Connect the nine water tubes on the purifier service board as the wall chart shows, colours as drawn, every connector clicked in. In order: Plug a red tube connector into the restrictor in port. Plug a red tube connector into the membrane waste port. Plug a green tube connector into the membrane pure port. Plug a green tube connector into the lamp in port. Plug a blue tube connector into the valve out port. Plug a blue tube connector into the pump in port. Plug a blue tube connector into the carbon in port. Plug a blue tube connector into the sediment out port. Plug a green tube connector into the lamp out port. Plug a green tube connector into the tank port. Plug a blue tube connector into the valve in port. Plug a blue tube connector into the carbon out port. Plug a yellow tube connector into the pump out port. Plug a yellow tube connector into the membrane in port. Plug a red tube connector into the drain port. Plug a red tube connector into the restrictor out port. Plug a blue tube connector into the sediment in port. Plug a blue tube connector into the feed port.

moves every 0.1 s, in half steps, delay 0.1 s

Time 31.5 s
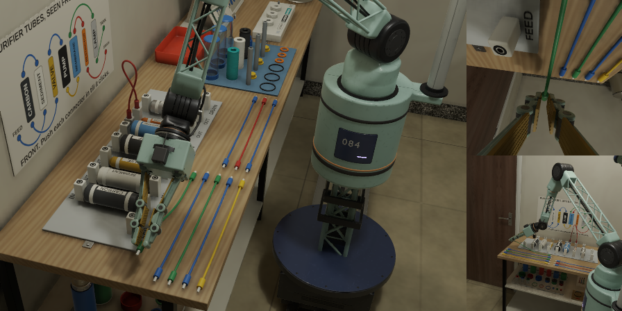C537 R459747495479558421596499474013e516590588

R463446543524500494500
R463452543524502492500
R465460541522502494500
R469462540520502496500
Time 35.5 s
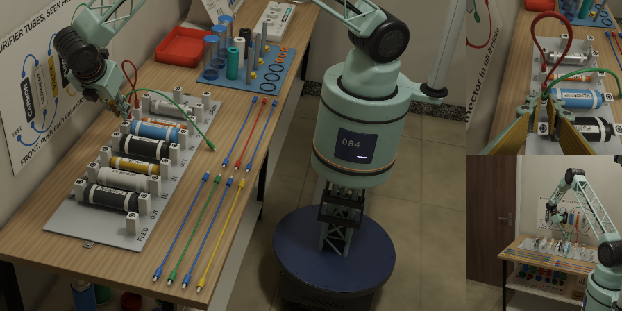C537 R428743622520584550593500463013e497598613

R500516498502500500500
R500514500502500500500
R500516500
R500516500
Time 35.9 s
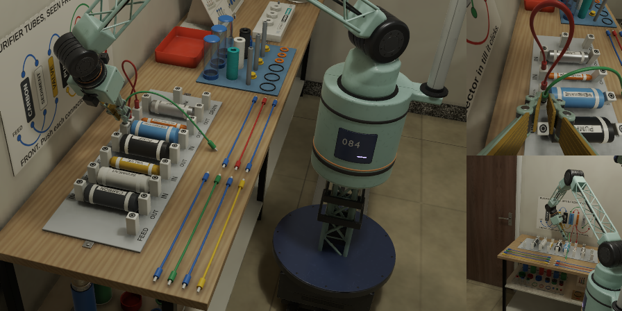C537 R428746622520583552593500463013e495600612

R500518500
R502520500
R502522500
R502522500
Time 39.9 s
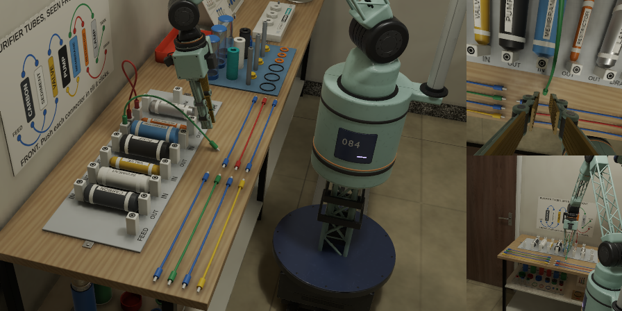C537 R494745618522598495522500597024e529558637

hold
R500500500
hold
R502506500
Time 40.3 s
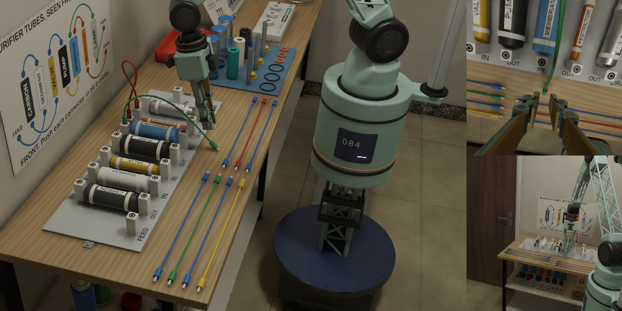C537 R494746619522598496521500598024e529559637

R504518500
R508534498500502500500
R512550498500506502500
R514558498500506502500
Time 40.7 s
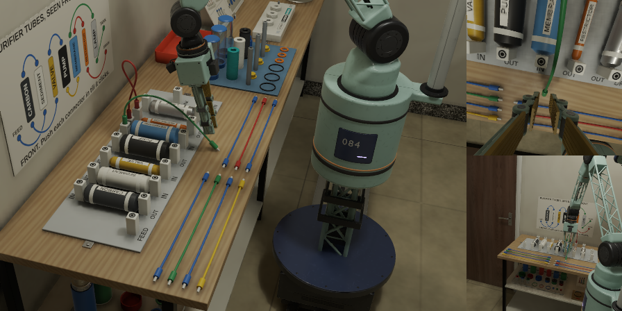C537 R496751619522598495522500598024e526561636

R512554500500504502500
R510542500
R506526500
R504514500
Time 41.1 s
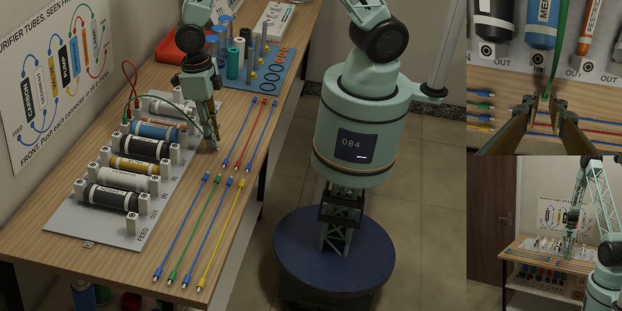C537 R498762618521598495525499597023e518567633

hold
hold
hold
R498500500500502500476
hold
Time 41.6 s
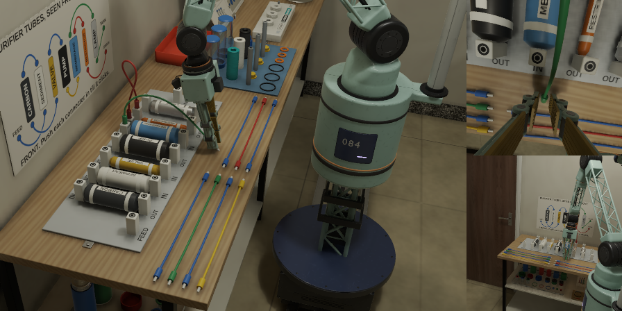C537 R498763618521598495525500597024e517568633

R500500500
hold
hold
hold
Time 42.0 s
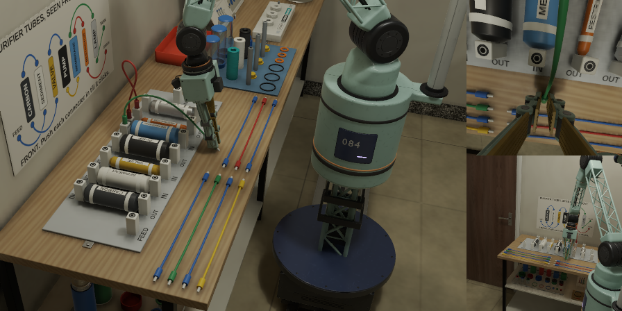C537 R498763618521598495525500597013e517568633

R498496500
R496488500
R494474500
R488460500
R484450502
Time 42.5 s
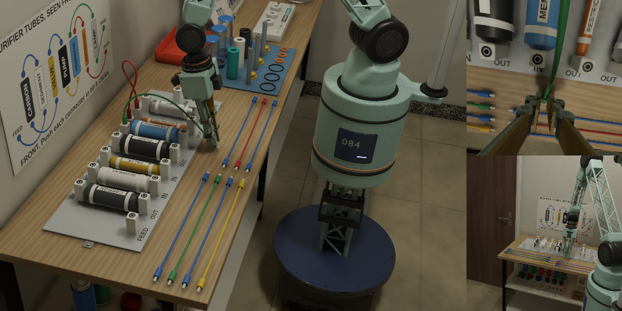C537 R498760618521598495526500597013e519566633

R484446502
R486454502
R488468500
R494482500
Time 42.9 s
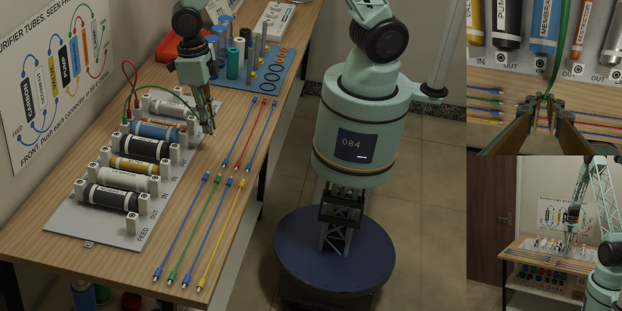C537 R494749619520598495526500597013e527560636

hold
hold
hold
hold
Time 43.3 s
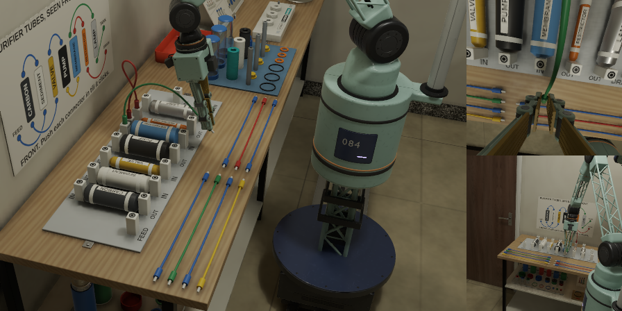C537 R493747619521598495525500597013e528559637

R490492506496494500500
R480486514490486502500
R466476527482476504500
R453470535476466506500
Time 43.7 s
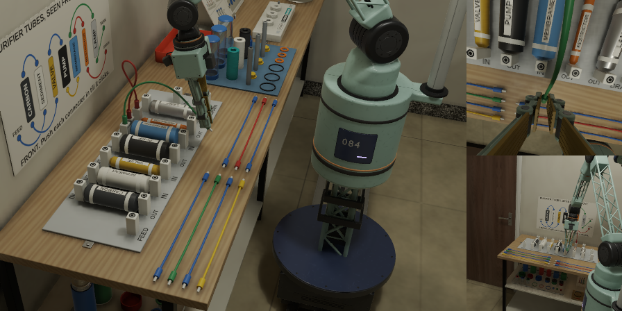C537 R491745620520598493520503598013e528558639

R443468545474460508500
R439474549474460510500
R441482553474460514500
R443486553476462520500
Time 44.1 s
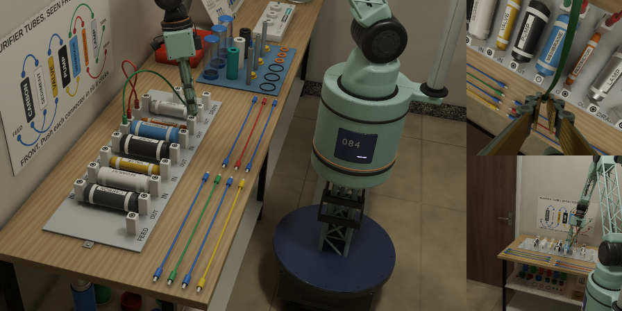C537 R480738629519596480491522597013e527558652

R447488553478462524500
R449490555478462526500
R449494555480462528500
R449496557482464530500
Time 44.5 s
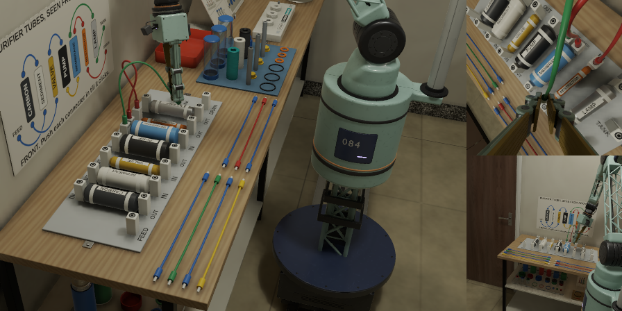C537 R468736641512594468459534584013e525559665

R453498557484466532500
R457500555487466534500
R461502553491468536500
R461504553495470538500
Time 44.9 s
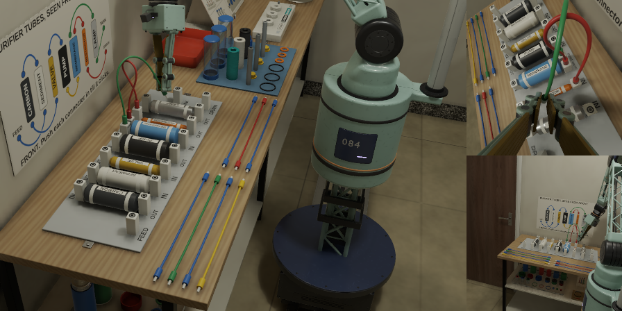C537 R457735653501590457430531564013e523562678

R463508553497472538500
R463512555497472538500
R465518551499476534500
R469526544500484524500
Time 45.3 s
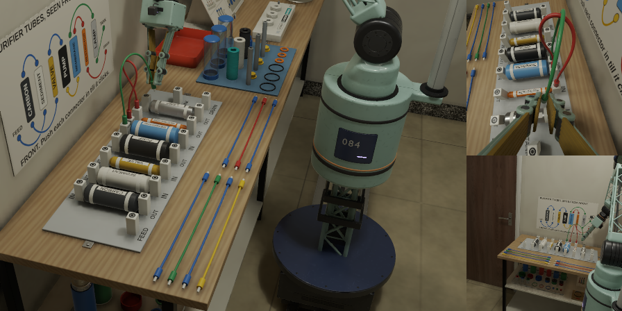C537 R449737665487587452411511544013e522565689

R476526532502492516500
R486522518
R494510506
R498504502
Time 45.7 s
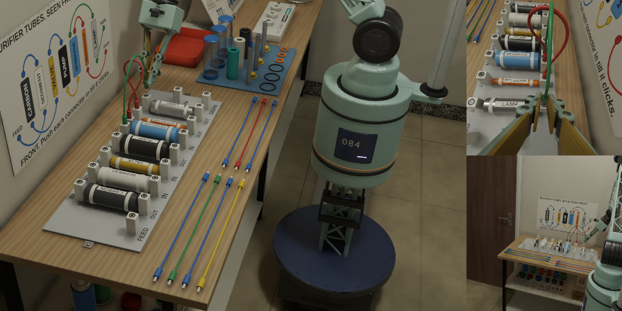C537 R443742672481584450407500536013e518570695

hold
hold
hold
R498506500
R498512500502500502500
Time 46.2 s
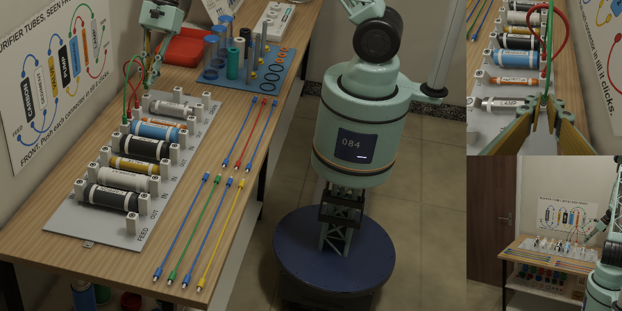C537 R443742672480585451407500537013e518569695

R500514500
R502514500
R500516500
R500518498
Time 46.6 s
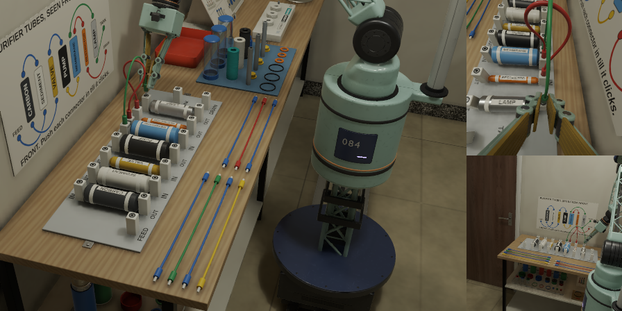C537 R443745672479585451407498537013e516571695

R500518498
R500518500
R500520500
R500522500
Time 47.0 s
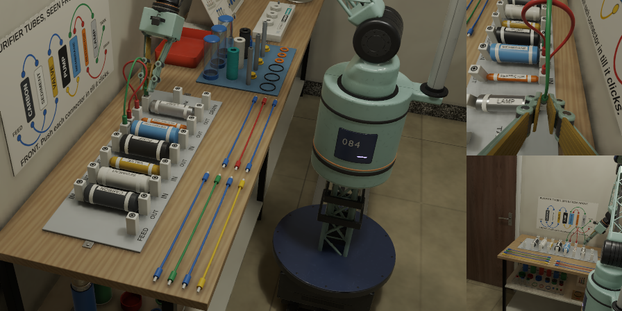C537 R443748672479585451407498537013e514573696

R500518500
R500514500
R500506498
R500498498
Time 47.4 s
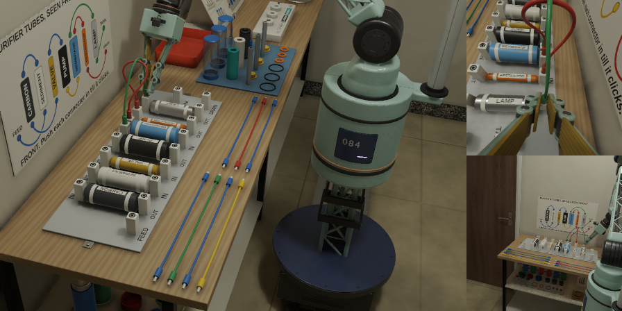C537 R443749672479584450407499537013e513574697

R500496498
hold
hold
R500496500498500500514
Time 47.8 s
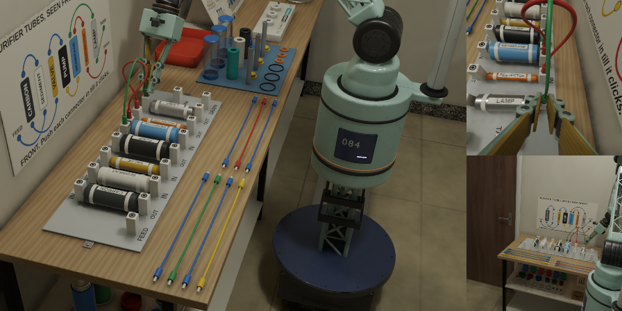C537 R443749672479585452407498537013e514573696

R500496500500498500510
hold
hold
R502498506
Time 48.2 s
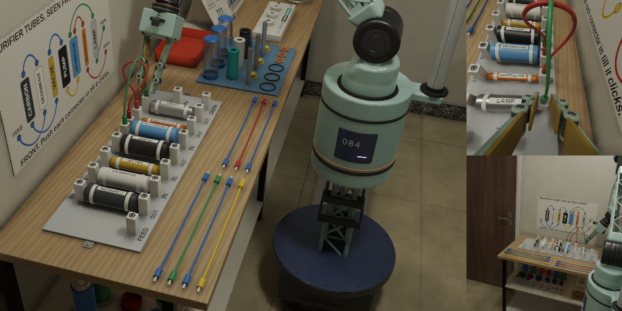C537 R443748672480585452407498536024e514573696

R504492512
R514482522502500498500
R528472530508500496500
R548468531520500494500
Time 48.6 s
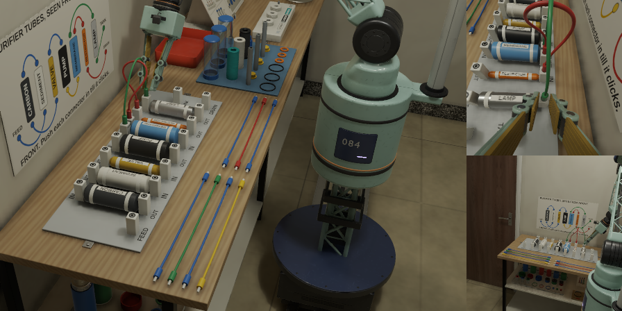C537 R444747675480586452407499536024e516571697

R568472525532498488500
R576480515538498485500
R572488509540498485500
R566494505538498485500
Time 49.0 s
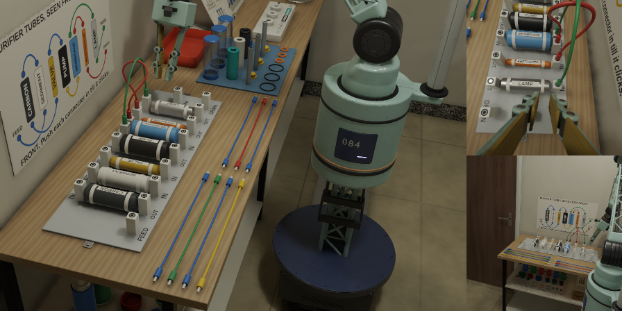C537 R458740680485594469407497536024e528560689

R560496503534498485500
R556500503530498486500
R554502503530498486500
R554502503530498488500
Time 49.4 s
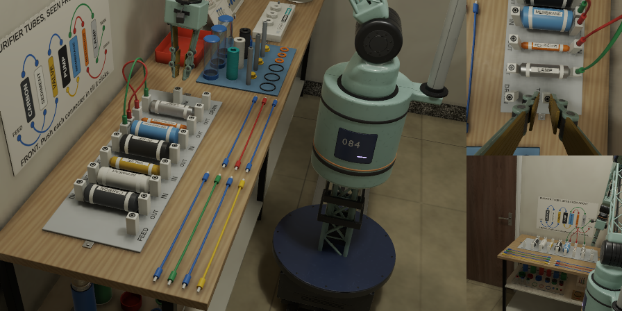C537 R471739682493599491406496534024e535553678

R554500503530498488500
R554502505530498488500
R556504505532498486500
R562506505536498485500
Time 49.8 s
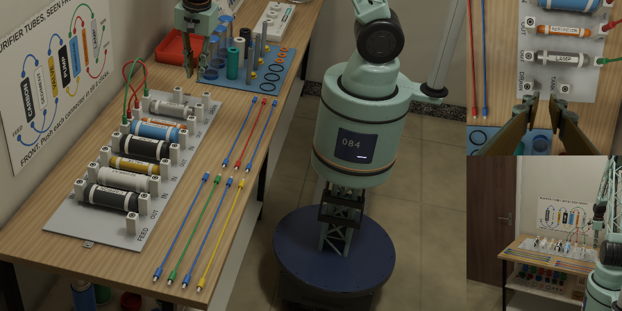C537 R483740683500599511405496532024e537551669

R570508507540498485500
R576510509542498483500
R584514511546498481500
R594520513552498481500
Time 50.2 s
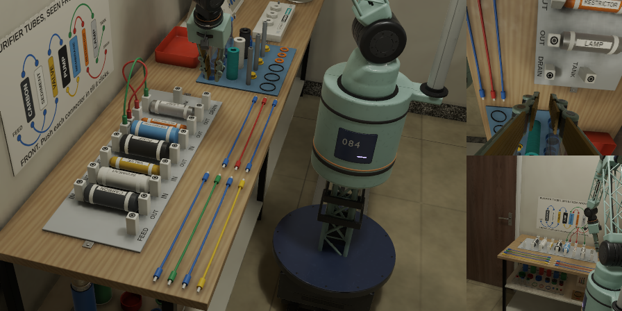C537 R498741685508593536405497530024e534553656

R592522513552498481500
R582522511548498483500
R574524511544498483500
R568528511538500483500
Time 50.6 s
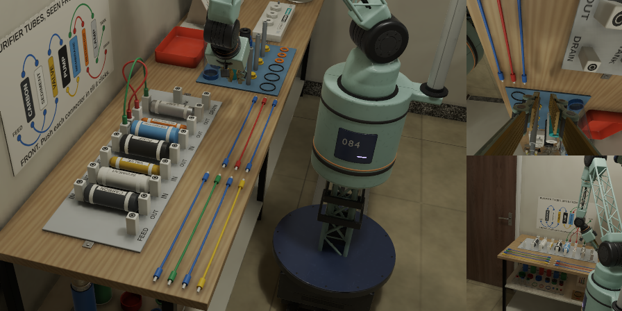C537 R517746687517574565404497527024e519566636

R560532511534500485500
R550530509528500490500
R536526505518500492500
R520518506
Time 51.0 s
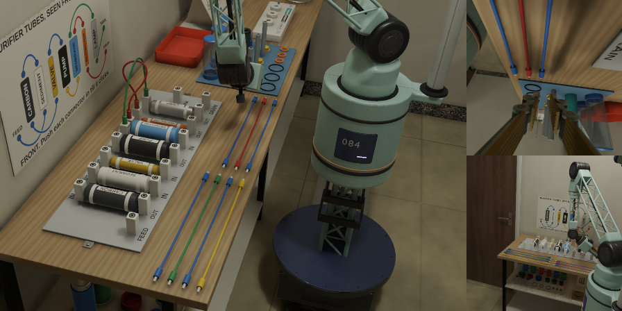C537 R530752690521554582403499526024e502589617

R508508502502502498500
hold
hold
hold
